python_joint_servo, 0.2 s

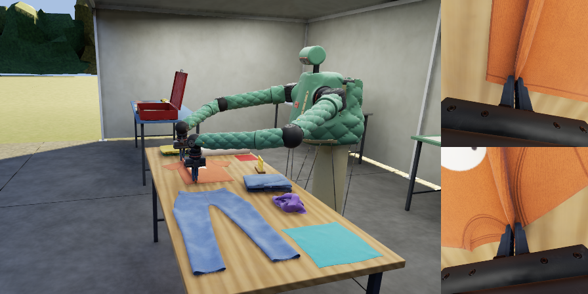R joints 79 28 -93 73 -98 79 -43, 931 -128 27, 0 0 -100, 100 0 0, 4. L joints 73 36 -83 74 78 -82 -52, 934 254 27, 0 0 -100, -100 0 0, 4. Torso joints 676. Base. Camera 1311 1872 644, -30 -92 -25, -95 30 3
right.servo_j([1.370, 0.481, -1.624, 1.281, -1.709, 1.373, -0.757])
right.gripper.move(0.004)
left.servo_j([1.275, 0.629, -1.457, 1.295, 1.354, -1.436, -0.904])
left.gripper.move(0.004)
torso.move(0.676)
base.move(0.000, 0.000, 0.000)

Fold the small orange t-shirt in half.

right.servo_j([1.398, 0.490, -1.613, 1.299, -1.695, 1.403, -0.752])
right.gripper.move(0.006)
left.servo_j([1.313, 0.637, -1.465, 1.312, 1.380, -1.461, -0.896])
left.gripper.move(0.000)
